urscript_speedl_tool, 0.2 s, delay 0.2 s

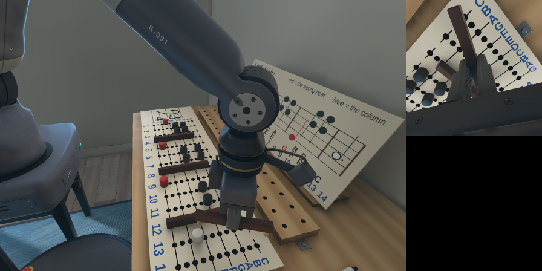R 57 317 253, -1 100 0, -18 0 -98, 11. Base. Camera 383, 1 50 86, 100 -1 0

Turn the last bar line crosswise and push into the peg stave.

speedl(in_tool([-0.061, 0.057, 0.015, 0.00, 0.00, -0.75]), a=5)
rq_move(255)
set_base([0.000, 0.000, 0.00])
